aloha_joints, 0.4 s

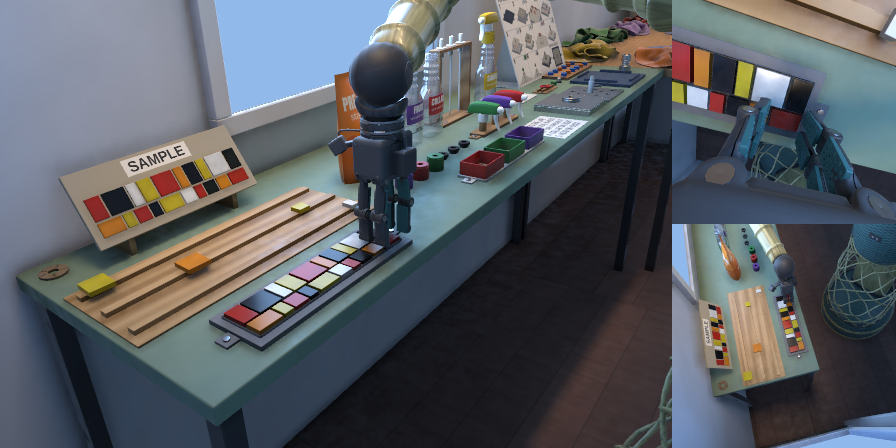R joints 106 53 63 125 90 73 -73, 597 -196 39, 1 0 -100, -61 -79 0, 45. Torso joints 578. Camera 607 585 414, 8 -90 -43, -100 -5 -7
[1.858, 0.919, 1.107, 2.179, 1.577, 1.280, -1.270, 0.40, 0.578]

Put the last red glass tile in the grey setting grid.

[1.910, 0.872, 1.162, 2.099, 1.691, 1.337, -1.269, 0.94, 0.578]
